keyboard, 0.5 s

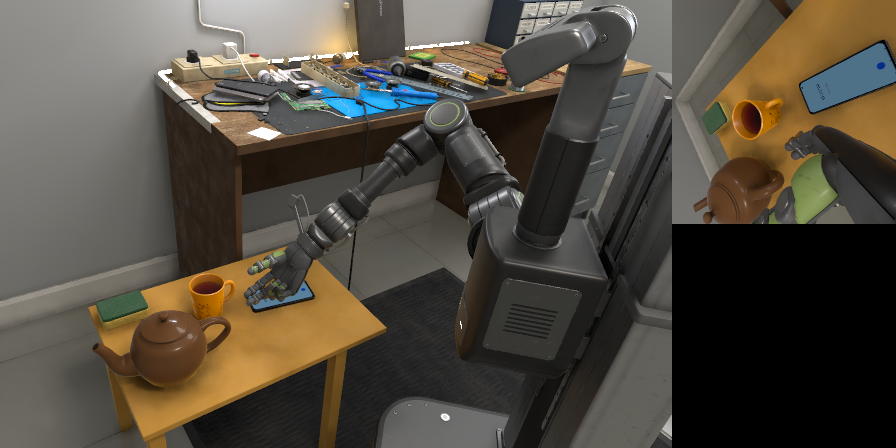R -114 692 844, -75 11 -65, -12 95 30, 83, tips 16 -2 113, 25 100 109, 7 102 114, -12 47 63, -26 43 58. Camera 824, 4 53 85, 100 -8 0

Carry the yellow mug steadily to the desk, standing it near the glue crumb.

> a1 r7 w35 i19 q3 j6
